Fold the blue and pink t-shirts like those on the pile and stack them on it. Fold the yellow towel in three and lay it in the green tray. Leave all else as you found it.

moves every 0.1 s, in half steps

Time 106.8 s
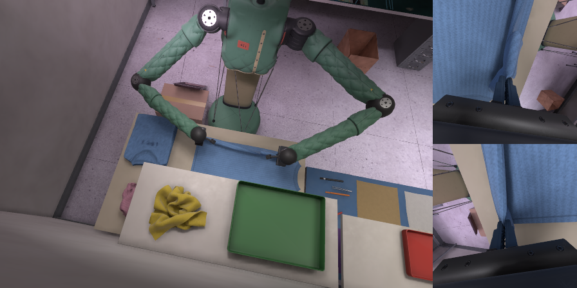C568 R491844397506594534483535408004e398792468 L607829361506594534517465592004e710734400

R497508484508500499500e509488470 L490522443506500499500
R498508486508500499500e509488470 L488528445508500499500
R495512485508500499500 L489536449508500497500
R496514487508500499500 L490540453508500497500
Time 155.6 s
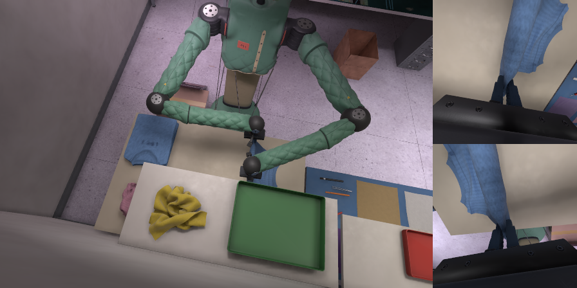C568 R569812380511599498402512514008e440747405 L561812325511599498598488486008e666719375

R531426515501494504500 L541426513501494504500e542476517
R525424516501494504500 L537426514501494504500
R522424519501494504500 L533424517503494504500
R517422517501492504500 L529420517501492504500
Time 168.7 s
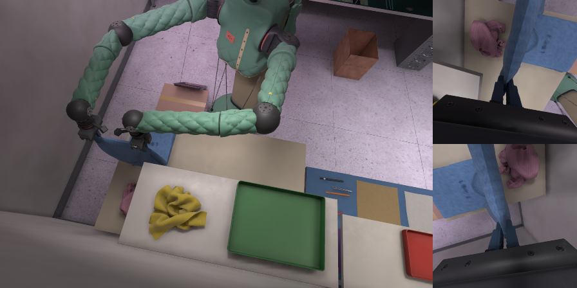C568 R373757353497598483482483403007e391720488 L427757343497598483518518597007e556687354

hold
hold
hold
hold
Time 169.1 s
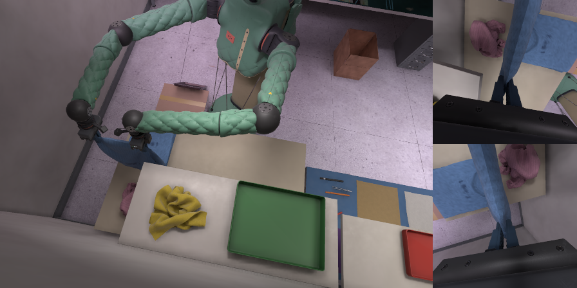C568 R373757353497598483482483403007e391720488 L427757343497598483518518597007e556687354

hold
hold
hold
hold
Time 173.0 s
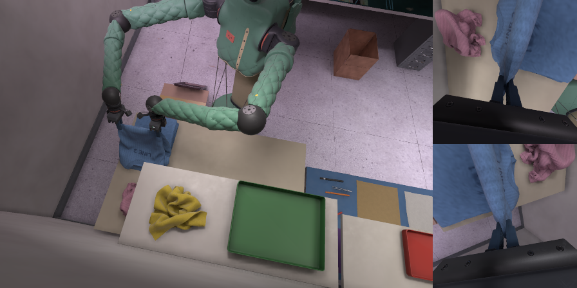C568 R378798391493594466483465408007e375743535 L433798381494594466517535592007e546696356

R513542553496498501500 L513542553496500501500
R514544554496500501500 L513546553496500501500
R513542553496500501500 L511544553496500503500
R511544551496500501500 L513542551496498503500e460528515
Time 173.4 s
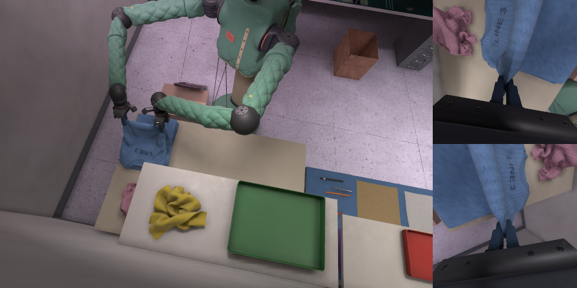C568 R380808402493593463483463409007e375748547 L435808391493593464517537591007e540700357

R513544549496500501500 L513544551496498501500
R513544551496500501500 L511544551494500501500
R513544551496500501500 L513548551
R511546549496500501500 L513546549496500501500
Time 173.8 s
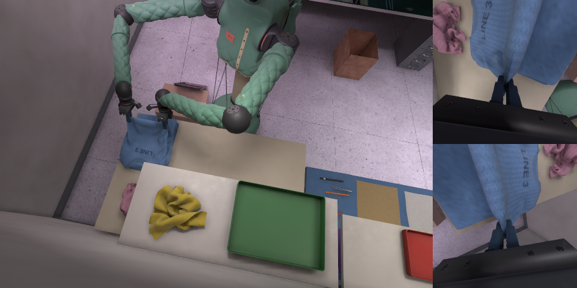C568 R382818412493592461483460410007e375752558 L437818402493592461517540590007e533705360

R513546549494498501500 L513546549496500501500
R513548549 L513546549496500503500
R511546549494500501500e507516537 L513548549494500503500
R512546547494500501500 L513548549494500501500
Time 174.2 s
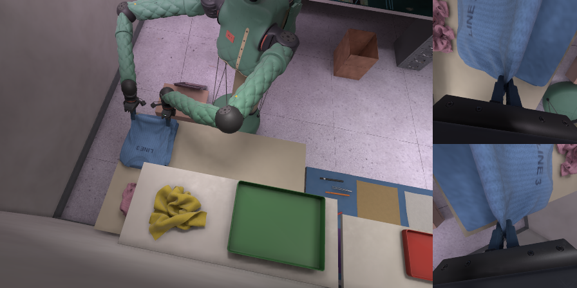C568 R384828422492590458484457411007e376755568 L439828412492590458516543589007e526712364

R511546549494500501500 L511546551494500501500e454538526
R513550551494500501500 L511548549494500501500e454540528
R511546549492500501500 L512546547492500501500e455540530
R512546547492500501500 L512546547492500501500e455548532
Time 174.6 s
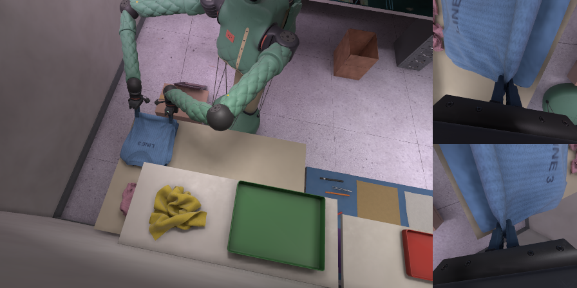C568 R386839432492588453484453413007e378758578 L441839422492588453516547587007e517718369

R510536537492500501500 L511536539492500501500e464542527
R509524527 L507526527e470528524
R505512515 L506514513e484520513
hold
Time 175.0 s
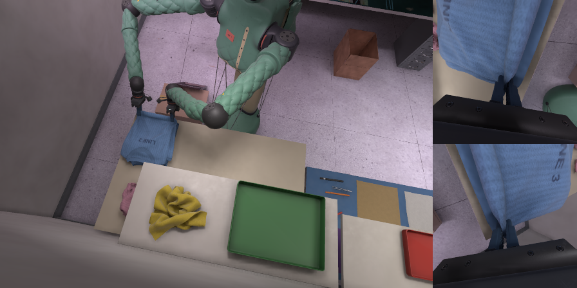C568 R387844437491587451484450415008e379759584 L441844426492587451516550585007e512723373

hold
hold
hold
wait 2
R505496505498500500527 L503496506498500502527
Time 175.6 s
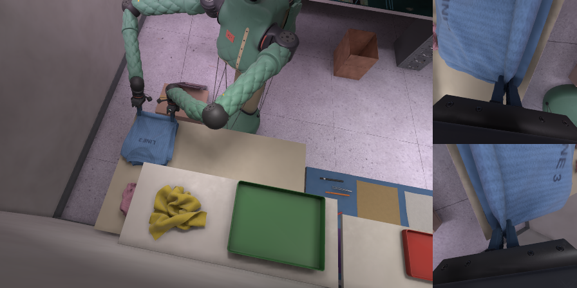C568 R387844437491587451484450415008e379760584 L441844426492587451516550585007e512723373

R506496511 L504494511
R507492519 L505492519500500500500
R506490521 L506490521
R506486523502500500500 L506488523502500500500
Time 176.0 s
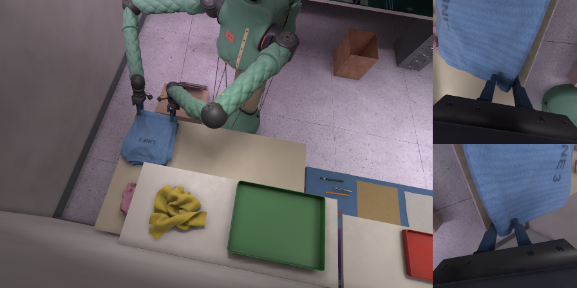C568 R387843440491586450484450415035e380759588 L442843430491587451516550585034e510723374

R508484521504500499500 L508486521
R507480519506500501500 L507482519504500499500
R505478517506500501500 L507478519506500499500
R505476515508500499500 L505476515510500498500
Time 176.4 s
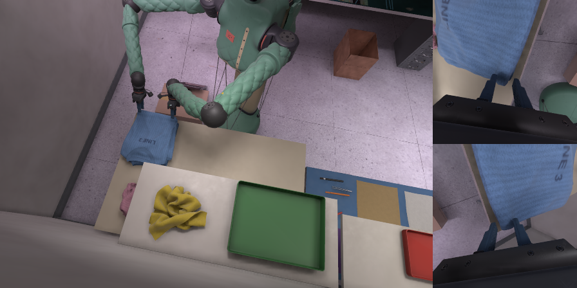C568 R388840444491588453484453413035e380756590 L443840434492588453516547587034e510722374

R506474513510500498500 L504476513510500498500
R506472511512500498500 L504474511512500498500
R506476509512498498500 L504476510512500498500
R503478508510500498500 L503478508510500498500
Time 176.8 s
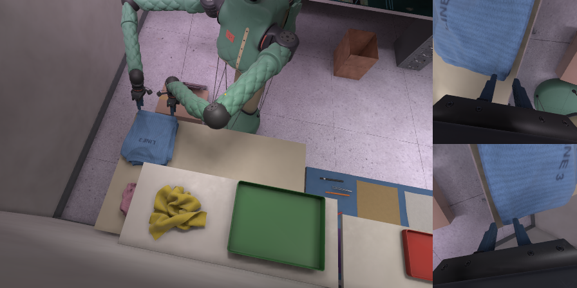C568 R389835447493591460484459410035e379754590 L443835436493592460517540590034e514721372

R503482504508500499500 L505484505506500499500
hold
hold
hold
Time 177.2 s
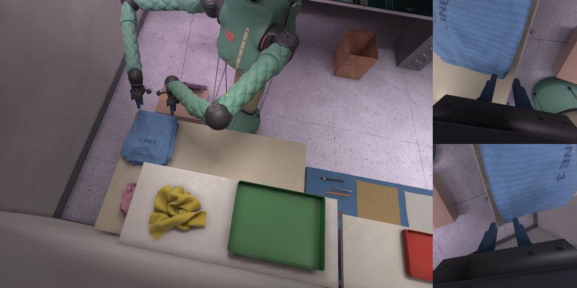C568 R389833447493593463483463409035e379753590 L443833437493593463517538591034e515720371

R500482502502500500526 L509482492504500499526e511492492
R498466502506500499500 L518464485508502499500e527476481
R495446505510498498500 L530442472510504498500e549468467
R491436506512498500500 L539432467511504496500e564464458
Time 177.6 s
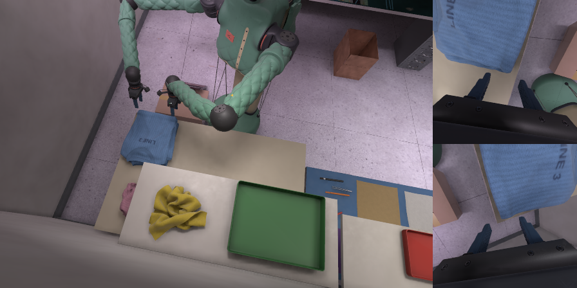C568 R387826448495594467484467407061e378750589 L447826433494594468519533593060e521715366

R489434508514498500500 L542428464513506496500e570464459
R487434508516498497500 L544426462515506495500
R486438511516498497500 L548432461515506495500
R484438511516496497500 L549434457513506496500
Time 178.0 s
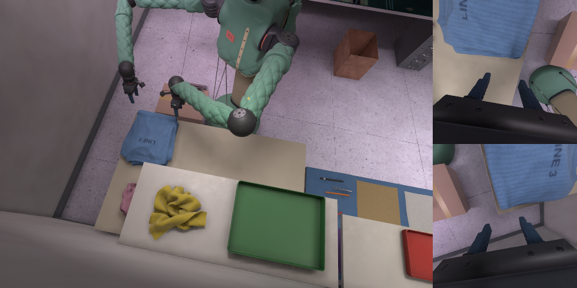C568 R384813450496597477485477404061e377745587 L456811425496597478524522594060e538706357

R486442511514496500500e492476477 L553438456513510496500
R484446511512496500500 L555442456511512494500
R482448515512494500500 L561442453509516494500e593474472
R485450517510494498500 L561446453510520496500e595474475
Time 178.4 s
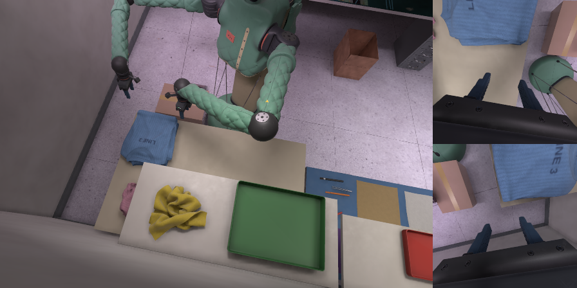C568 R381804452497599485488485402061e376740586 L466801417497599485532515593060e558700350

R483450517508494499500 L562448451510520496500
R483454519508494499500 L562450451508520497500
R483458521508494501500 L564456450508520497500
R482462523508494501500 L566458450508520497500
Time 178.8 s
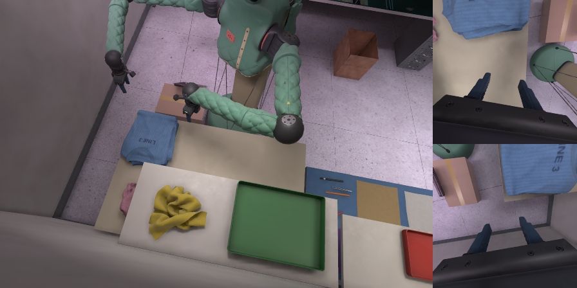C568 R376794456499600491493491401061e376736588 L480790405497600492548508588060e580696346

R482464525510494498500 L568460449508520497500e600498491
R482466525510494498500 L568462449506518497500e591496498
R482468527508494499500 L570466449505518495500e595502498
R480472528508494501500 L570470449507518495500e593510500
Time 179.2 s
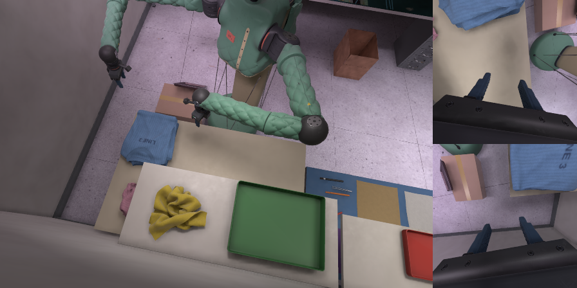C568 R372788462500600497497497400061e376734590 L494783395499600497559503580060e603695345

R484476523506494501500 L558476459508516497500e572508504
R491484516504496499500 L545484470504512497500e549508504
R495490509 L524492484
hold
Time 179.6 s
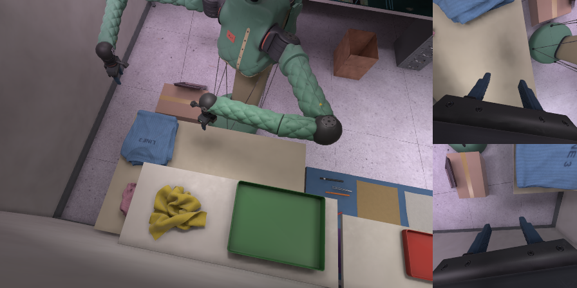C568 R370786465500600499499499400061e377733592 L501781389500600500565500576060e616696346

L502498500500500500500
hold
L504498501
hold
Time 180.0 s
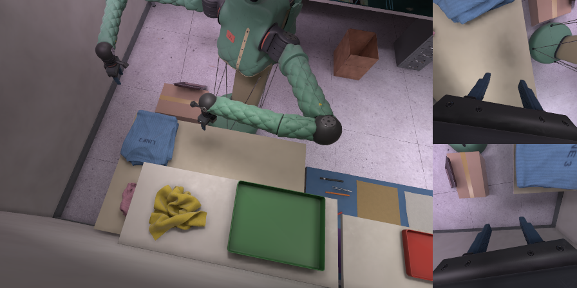C568 R370786464501600500499500400061e377733591 L501781389500600500565500576060e616696346

hold
R504494501 L504498501
hold
hold
hold
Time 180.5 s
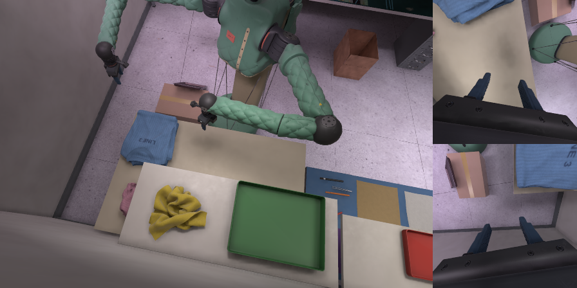C568 R370785465500600499499499400061e377732592 L501781389500600500565500576060e616696346

B500500503
B500500513
B500500527
B500500542
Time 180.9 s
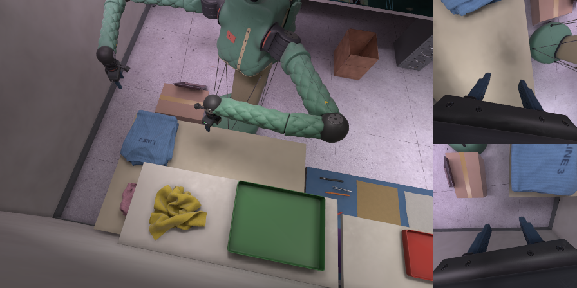C568 R373786454501600499505499400061e375732584 L508781386500600499561500579060e623696348

B500500554
R506496499 B500500564
B500500572
B500500575
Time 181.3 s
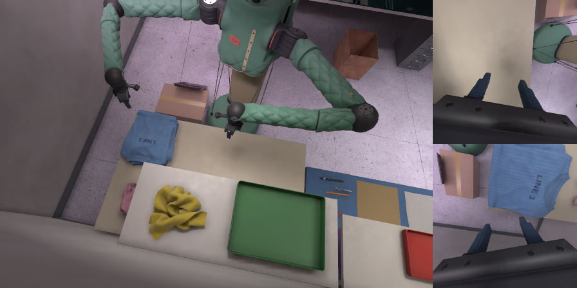C568 R391785420501600500523500403061e368732550 L536781378500600500545500589060e654697361

B500500578
B500500577
B500500572
B500500562
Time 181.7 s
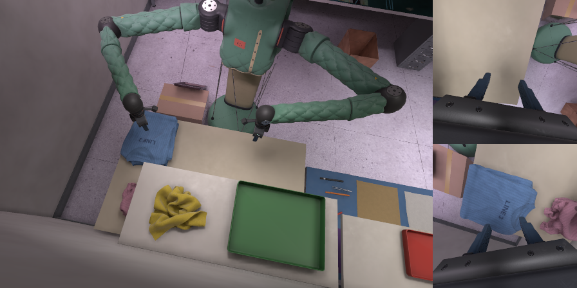C568 R418785386501600500543500410061e368732508 L569781376500600500525500597060e688696384

B500500552
B500500538
L500496502 B500500523
hold
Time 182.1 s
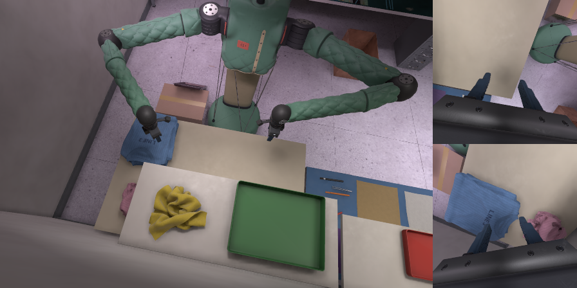C568 R433785373500600500551500414061e372732486 L584781377500600500516500599060e704696399

hold
hold
hold
hold
hold
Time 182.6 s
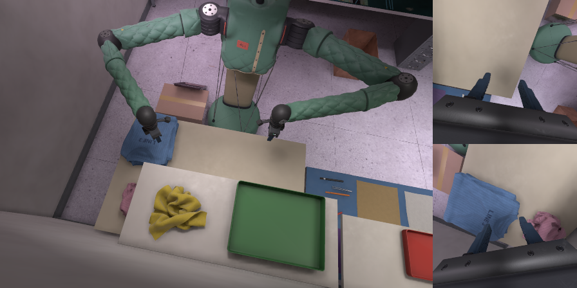C568 R432786373501600500551500414061e372732485 L583781377500600500516500599060e705696400

R504504497500494500480 B500500500
R503514493500488500500
R502528487500480500500
R501538482500472500500
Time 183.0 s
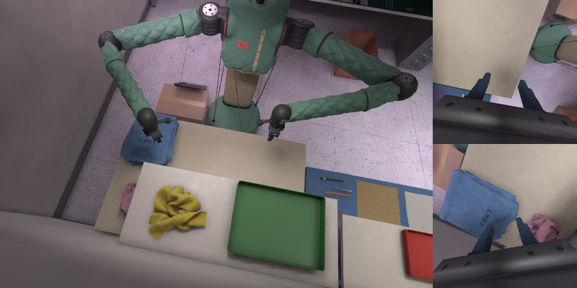C568 R432789371501600500558500418040e373734484 L584781377500600500516500599060e705696400

R500548480500470502500
R503550481500470502500
R503552483498470500500
R503554481498470500500
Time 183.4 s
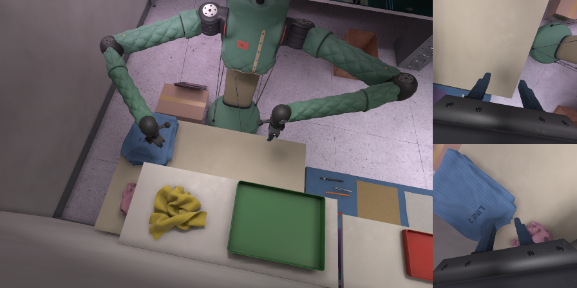C568 R432800367500600500574500433041e374737480 L583781377500600500516500599060e705696400

R501560484498470500500
R501560482498470500500
R499564482500470500500e516522465
R503566481500470502500
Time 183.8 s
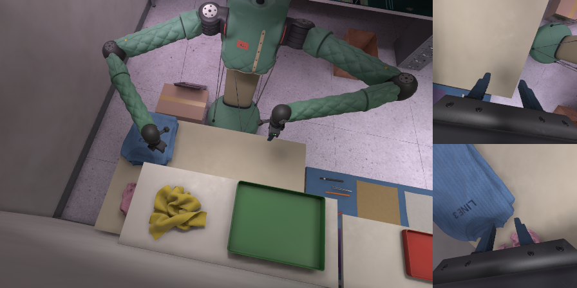C568 R432813363501600500587500451041e376742476 L584781377500600500516500599060e705696400

R501568484498470502500
R502576486500470500500
R501578484500470500500
R502578486498472500500
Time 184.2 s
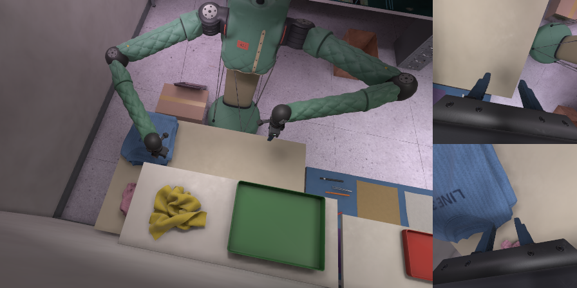C568 R432829359500600501596500470041e379747471 L584781377500600500516500599060e705696400

R500564490498478500500
R501546494498484500500
R502520498
hold
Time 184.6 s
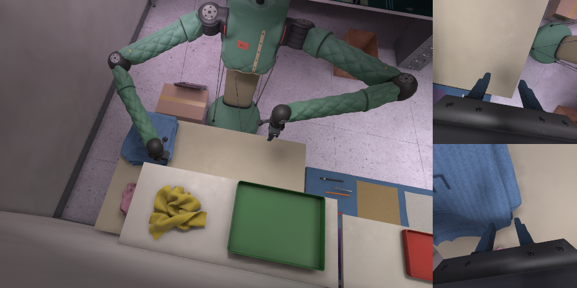C568 R432840357500600500598500482041e381752469 L583781377500600500516500599060e705696400

R502496502500500500500
R502496502
hold
R502502500
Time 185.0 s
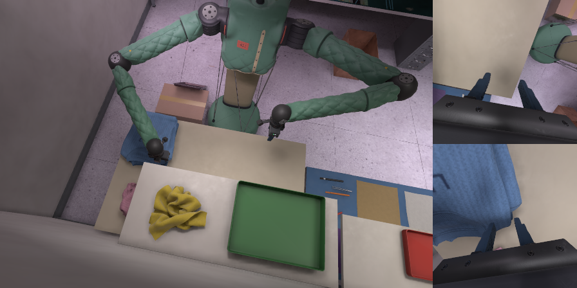C568 R432840357500600500598500482041e381752469 L584781377500600500516500599060e705696400

R502510502
R500518502
R501524504
R503528504
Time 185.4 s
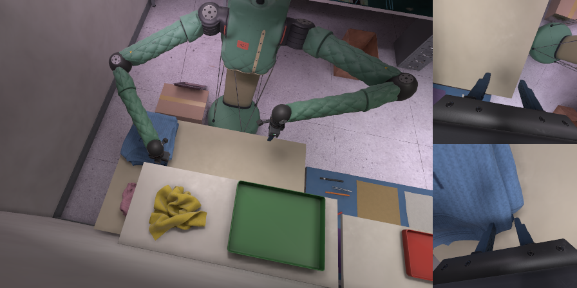C568 R432845357500600500598500482041e381753469 L584781377500600500516500599060e705696400

R503528504e511512482
R500520502
R500514502
R500514502
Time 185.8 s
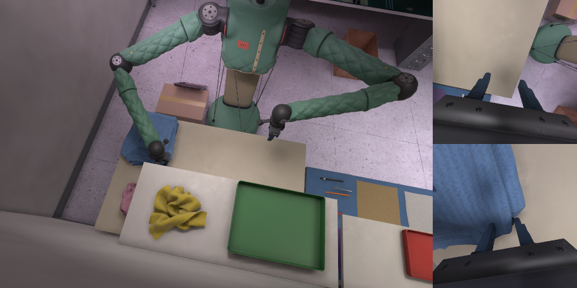C568 R432847357500600500598500482041e382754468 L584780377500600500516500599060e705696400

hold
hold
hold
R500510502502500510500
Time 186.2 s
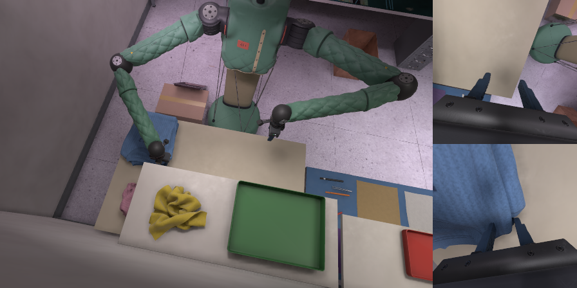C568 R432848357499600501598502482040e382754467 L584781377500600500516500599060e704697399

R500506502503500520500
R502504502501500516500
hold
R501502504498500500497
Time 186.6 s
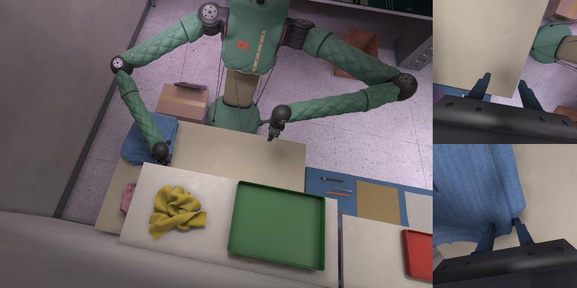C568 R432848357489599502598511482041e383754464 L584781377500600500516500599060e704697399

R501502504500500498496
R500502502500500498509
hold
hold
hold
